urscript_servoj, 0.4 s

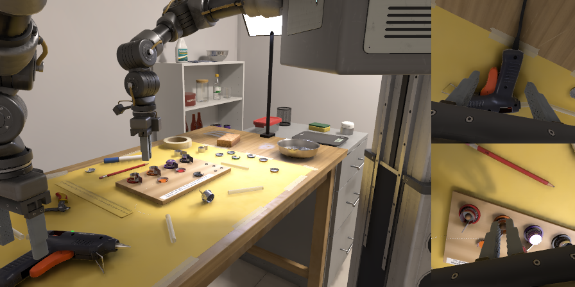R joints 84 38 -115 100 -62 -10 -24, 485 -295 68, 1 0 -100, -11 -99 0, 11. L joints 87 6 -126 65 -55 11 37, 597 140 65, 0 0 -100, 89 -45 0, 75. Torso joints 788. Base. Camera 291 580 357, -1 -96 -28, -100 1 0
servoj([1.4632, 0.6665, -2.0149, 1.7370, -1.0771, -0.1707, -0.4175]) # right
rq_move(229) # right
servoj([1.5175, 0.1103, -2.2064, 1.1416, -0.9584, 0.2001, 0.6475]) # left
rq_move(81) # left
set_torso([0.788])
set_base([0.000, 0.000, 0.0000])

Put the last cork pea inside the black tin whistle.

servoj([1.4624, 0.9335, -2.0482, 1.9676, -1.0666, -0.2723, -0.4839]) # right
rq_move(234) # right
servoj([1.5177, 0.1118, -2.2064, 1.1429, -0.9579, 0.1995, 0.6473]) # left
set_base([0.000, 0.000, -0.0002])
